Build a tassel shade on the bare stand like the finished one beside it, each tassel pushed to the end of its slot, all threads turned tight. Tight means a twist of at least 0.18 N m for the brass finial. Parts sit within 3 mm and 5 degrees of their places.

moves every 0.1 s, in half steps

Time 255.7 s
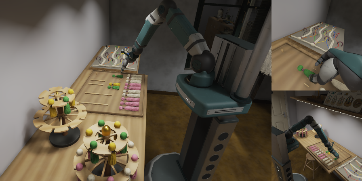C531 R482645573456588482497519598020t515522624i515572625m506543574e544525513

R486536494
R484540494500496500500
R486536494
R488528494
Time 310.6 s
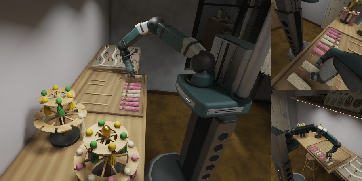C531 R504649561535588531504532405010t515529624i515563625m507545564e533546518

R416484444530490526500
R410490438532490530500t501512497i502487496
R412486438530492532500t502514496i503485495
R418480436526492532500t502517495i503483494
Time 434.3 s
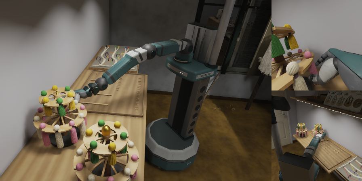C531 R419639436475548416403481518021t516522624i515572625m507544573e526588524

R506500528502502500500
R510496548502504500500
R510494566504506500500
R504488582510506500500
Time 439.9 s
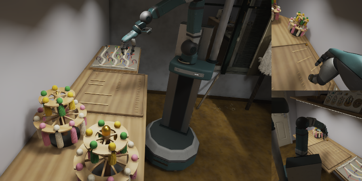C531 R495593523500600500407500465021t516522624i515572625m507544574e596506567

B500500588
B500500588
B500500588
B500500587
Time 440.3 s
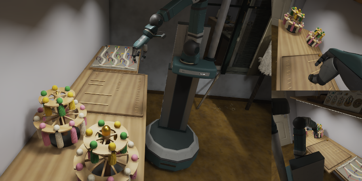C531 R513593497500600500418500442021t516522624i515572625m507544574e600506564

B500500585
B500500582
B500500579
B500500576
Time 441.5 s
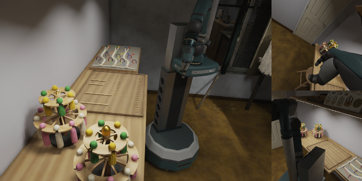C531 R570593460500600500459500409021t516522624i515572625m507544574e611506563

B500500518
R498500500 B500500510
B501500502
B505500495
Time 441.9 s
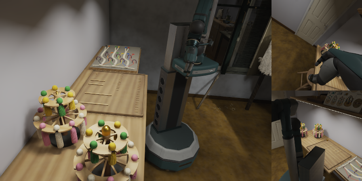C531 R572593459500600500461500408021t516522624i515572625m507544574e611506563

B512500489
B520500482
B528499476
B534499469
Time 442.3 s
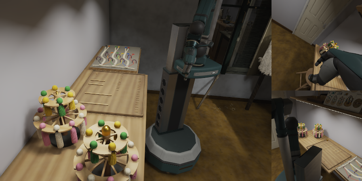C531 R569593453500600500456500410021t516522624i515572625m507544574e613506556

R498500500 B540499465
B546498461
B552498455
B557497451
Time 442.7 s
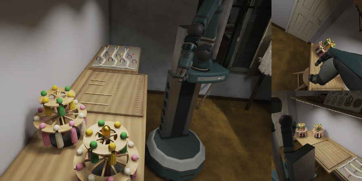C531 R560593440500600500446500416021t516522624i515572625m507544574e616506538

B562497447
B566497443
B569496441
B572496437
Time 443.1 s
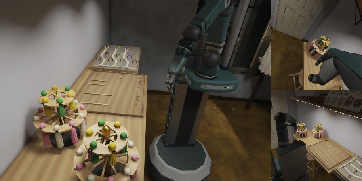C531 R545593424500600500432500426021t516522624i515572625m507544574e617506511

B574495436
B575495436
R498500500 B576495435
B576495436
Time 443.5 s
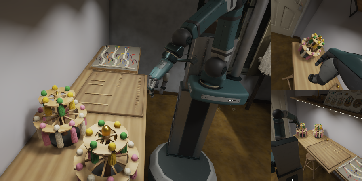C531 R525593409500600500420500440021t516522624i515572625m507544574e612506481

B575495436
B574495437
B572496439
B570496441
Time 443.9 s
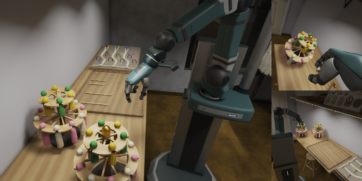C531 R503593397500600500410500456021t516522624i515572625m507544574e602506452

B566496443
B562496446
B557497452
R500500502 B553497457
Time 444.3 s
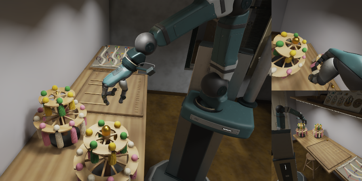C531 R484593391500600500404500470021t516522624i515572625m507544574e590506430

B547498461
B541498465
B534498472
B527499477
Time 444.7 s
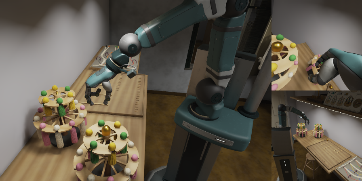C531 R471593390500600500402500480021t516522624i515572625m507544574e579506416

B520499485
R502498500 B513499490
B506499495
B502499492
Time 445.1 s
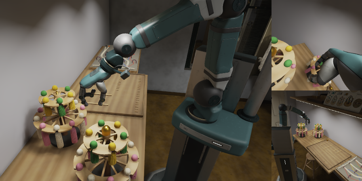C531 R467593388500600500402500482021t516522624i515572625m507544574e575506411

B500499480
B500499463
R498502500 B500499449
B500499438
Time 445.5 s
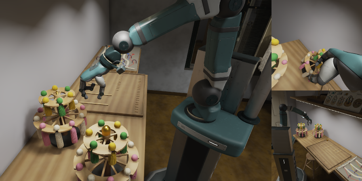C531 R464593402500600500400500493021t516522624i515572625m507544574e574506413

R500500502 B499499430
B499499425
B500499423
B500499425
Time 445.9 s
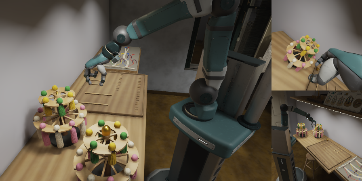C531 R462593429500600500401500515021t516522624i515572625m507544574e572506416

B499499432
B499499441
B499499452
B499499466
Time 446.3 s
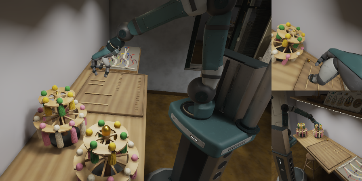C531 R464593449500600500405500530021t516522624i515572625m507544574e571506419

R498500498 B499499483
hold
R500500498
hold
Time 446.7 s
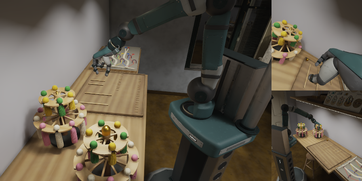C531 R465593451500600500405500532021t516522624i515572625m507544574e571506420

hold
R498502502 B500500500
R484516506
R468532510
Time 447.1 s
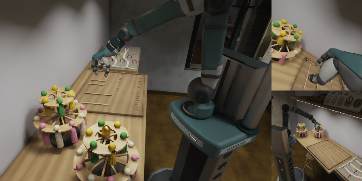C531 R463595452500600500405500532021t516522624i515572625m507544574e569506420

R446552518
R432566524
R424576526
R422578526
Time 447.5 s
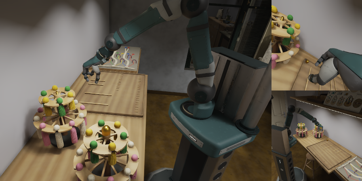C531 R449608457500600500405500532021t516522624i515572625m507544574e552510426

R424576526
R424576526
R424576526
R422576526
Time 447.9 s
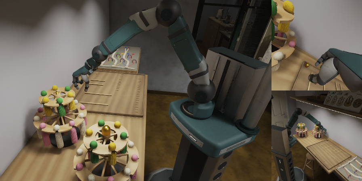C531 R433624462501600500405501532021t516522624i515572625m507544574e532519433

R422574526
R426572526
R440560522
R456544516
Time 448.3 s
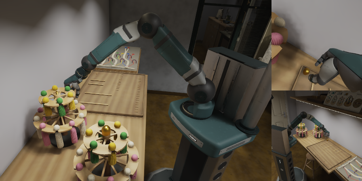C531 R419638467501600500405501532021t516522624i515572625m507544574e517533438

R476522508
hold
hold
R500500500500500500500
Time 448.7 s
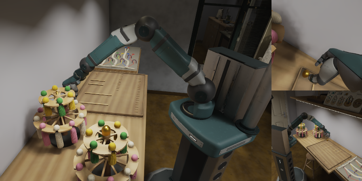C531 R417640467500600500405500532021t516522624i515572625m507544574e514536439

hold
hold
R500512500
R500528502
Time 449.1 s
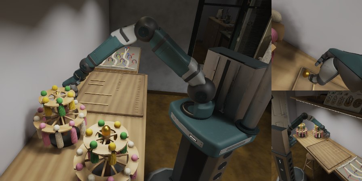C531 R417641467500600500405500532021t516522624i515572625m507544574e514537439

R500542502
R500548502
R500544500
R500536500
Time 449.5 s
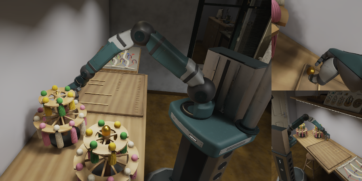C531 R417651468500600500405500532021t516522624i515572625m507544574e510541440

R500524500
R500516500
hold
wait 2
Rt499504500i500496500
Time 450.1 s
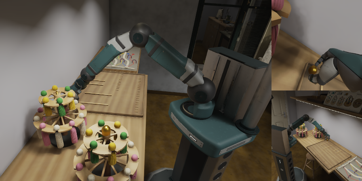C531 R417653468500600500405500532021t516522624i515572625m507544574e509543441

hold
hold
Rt500503500i500495500
Rt500503500i500494500
hold
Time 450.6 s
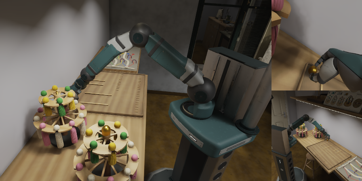C531 R417653468500600500405500532015t515527624i515570626m507544574e509543441

Rt500503500i501493499
Rt500503500i501492499
Rt500499500i500496499
Rt501504499i501492498m500500499
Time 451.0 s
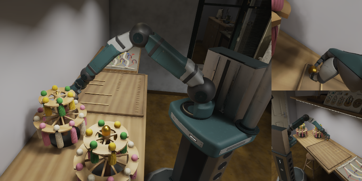C531 R417653468500600500405500532013t515527624i515568626m507544574e509543441

Rt501510497i501488497m500500497
Rt502514496i502486496
Rm500500497
Rm500500497
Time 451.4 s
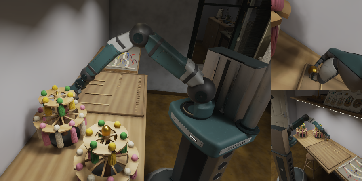C531 R417653468500600500405500532012t515528624i515566625m507544571e509543441

Rm500500497
Rm500500497
hold
R500498500m500500497
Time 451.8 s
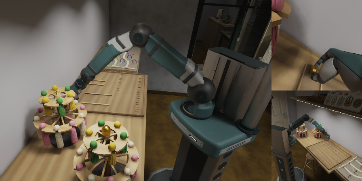C531 R417653468500600500405500532012t515528624i515566625m507544567e509543441

R500486500
R500462498m500500497
R500434494
R500410486500498500500
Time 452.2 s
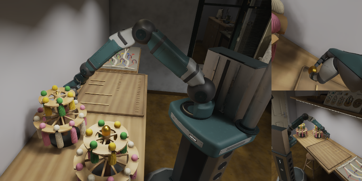C531 R417644467500600500405500532011t515528624i515566625m507544564e512539439

R500396478500496500500m500501498
R500388472500494500500
R500386468500494500500
R498388462500494500500
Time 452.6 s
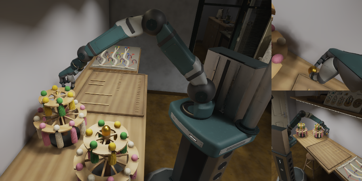C531 R417621461499600500404499528012t515528624i515566625m507545562e520529435

R498392456500492498500
R500398442500490498500
R502406430500488500500
R506418418500488500500
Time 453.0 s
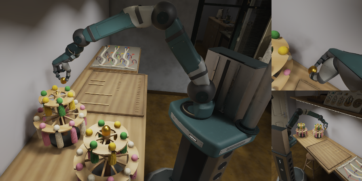C531 R417601449500600500402500521012t515528624i515566625m507545562e528522429

R510428408500486500500
R512438400500484500500
R516446394500482498500
R520450392500482498500
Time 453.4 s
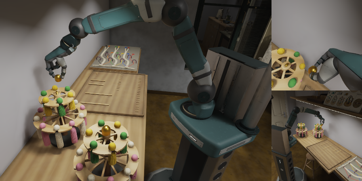C531 R420588429500600500400500509012t515528624i515566625m507545562e535517423

R524452392500482500500
R524470406500484500500
R518500432500488500500
R510518462
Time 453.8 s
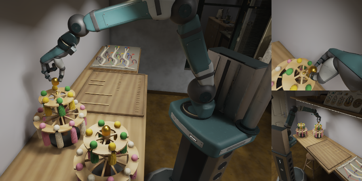C531 R425584413500600500400500499012t516528624i515566625m507545562e540514418

R502512484
R502502494500500500500
hold
hold
hold
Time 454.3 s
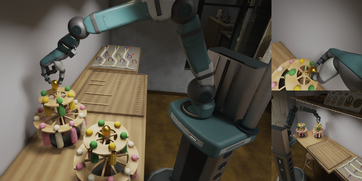C531 R425585411500600500400500498012t516528624i515566625m507545562e540514417

hold
R500502500500500500500
R500504500
R500508500
R500508500
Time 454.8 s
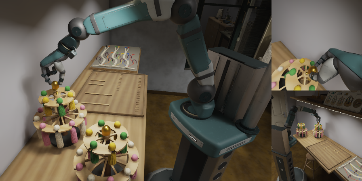C531 R425587411500600500400500498012t516528624i515566625m507545562e540514417

R500510502
R500510502
R500510500
R500510500
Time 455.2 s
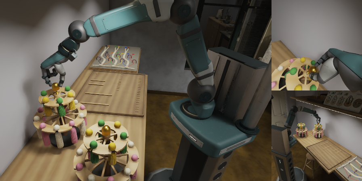C531 R425589411500600500400500498012t516528624i515566625m507545562e539514417

R500510500
R500510500
R500510500
R500510500
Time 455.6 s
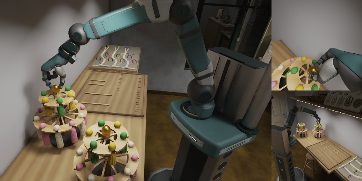C531 R425591411500600500400500498012t516528624i515566625m507545562e539514417

R500508500
R502506500
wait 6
R502498500
hold
hold
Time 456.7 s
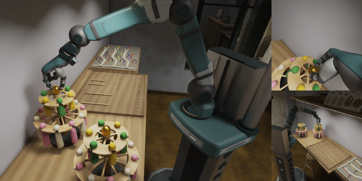C531 R425592411500600500400500498012t516528624i515566625m507545562e539514417

Rt500507499i501494499
Rt500499500i500499500
Rt500498500i500502500
Rt500496500i500504500
Rt500494500i500505500m500499503
R500500500i500505500m500499507
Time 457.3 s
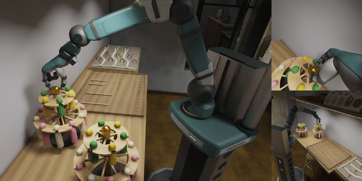C531 R425592411500600500400500498019t515524624i515571626m507544564e539514417

Rm500498507
Ri501501500m499499507
R498504498506492494500m499500505
R498510496516476484500m499501504
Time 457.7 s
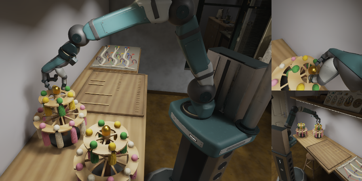C531 R425592411503600503400503494022t515521624i516573626m506543572e538515417

R494510492528454470500
R490504490536432456500
R490498488536416448500
R494496486532408446500
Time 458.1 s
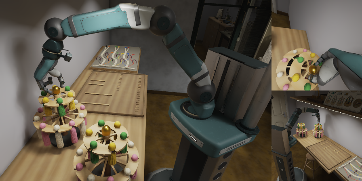C531 R424593410523591534421538452022t515521624i516573626m506544574e524524415

R500498488524404450500
R504498490516402454500
R508500492510398466500
R512500496506392484500
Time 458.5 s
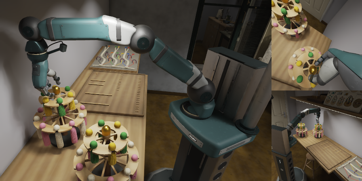C531 R425592409513580559482560422022t515521624i516573626m506544574e508539411

R518498500502390496500
R520496502500388500500
R514500504500388498500
R512502508500388498500
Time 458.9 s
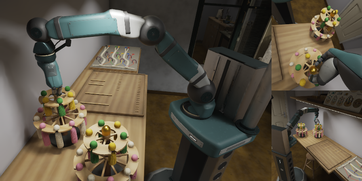C531 R426592410467580550544560433022t515521624i516573626m506544574e515532411

R512502510500388500500
R510502512500388500500
R506502512500400500500
R502504510500422500500
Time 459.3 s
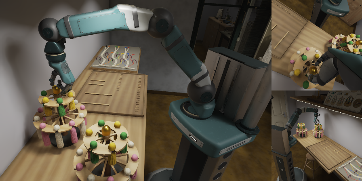C531 R427593411442580515577560480022t515521624i516573626m506544574e522525413

R502502506500450500500
R502500502500478500500
hold
hold
hold
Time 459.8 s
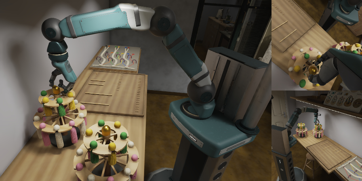C531 R427593411440580506579560492022t515521624i516573626m506544574e524524414

Rt500504501i500494500
hold
Rt499504500i499494500
Rt499506500i499494500
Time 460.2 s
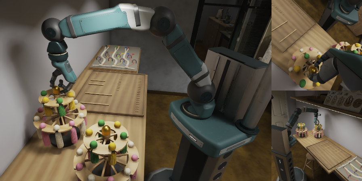C531 R427593411440580506579560492016t515525625i515568626m506544574e523524414

Rt500501500i500494500
hold
Rt501506498i501494498
Rt501509498i501493498m500500498
R498500500500512500500t501511498i501492498m501500497
